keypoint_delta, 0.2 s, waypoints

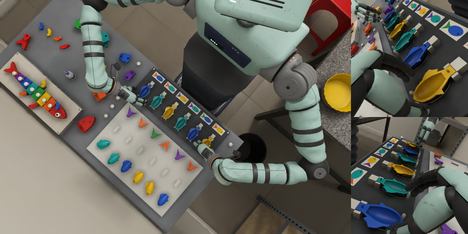R -151 977 183, 39 89 22, 64 -10 -76, 59, tips 13 3 105, 20 75 105, 6 75 105. L 122 994 -46, 4 100 3, 78 -1 -62, 48, tips 13 -9 105, 20 -69 105, 6 -70 106. Base. Camera 1838, 0 100 9, 100 0 0

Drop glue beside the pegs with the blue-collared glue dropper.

R469492482549487497521480469t500498500i500501500m500501500 L504479499503500497497500503t500501500i500499500m500500500 B500500500
